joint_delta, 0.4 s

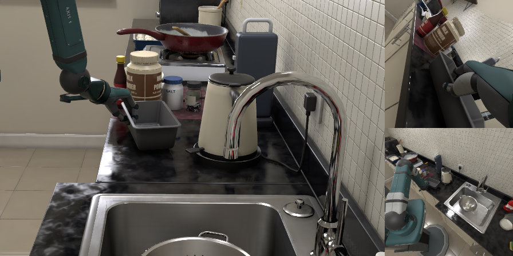R joints -88 63 105 -46 -14, 74 608 934, 16 36 -92, -16 93 33, 0, tips 21 53 121, 21 68 124, 6 54 124. Torso joints 829. Camera 1223 -440 1475, -62 71 -34, 75 67 4

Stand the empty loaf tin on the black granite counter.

R498515494488498500t487521486i500487496m499485491
